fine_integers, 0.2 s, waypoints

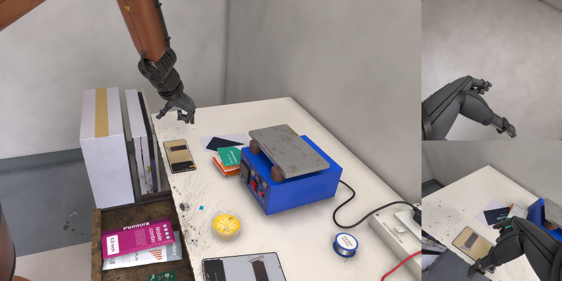R 269 -600 129, 33 28 -90, -2 -95 -31, 61, tips 13 -11 103, 13 89 104, 5 37 63, -9 34 55. L 509 11 350, 63 -78 4, -75 -62 -24, 81, tips 13 10 103, 18 -89 104, 3 -89 105, -11 -90 102. Camera -519 -466 591, 79 -24 -56, -28 -96 2
26949,-59950,12882,-27967,962,-4748,6075,1269,-1059,10322,1299,8880,10391,500,3670,6257,-863,3366,5524,50904,1131,35028,16094,-10213,18808,8060,1260,1026,10333,1776,-8897,10428,332,-8946,10526,-1057,-9014,10208

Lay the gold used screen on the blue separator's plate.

27326,-60113,10802,-28868,854,-4418,6075,1251,-1032,10330,1376,8897,10428,480,3705,6270,-865,3377,5506,50867,1154,35052,16089,-10214,18816,8060,1260,1026,10333,1776,-8897,10428,332,-8946,10526,-1057,-9014,10208
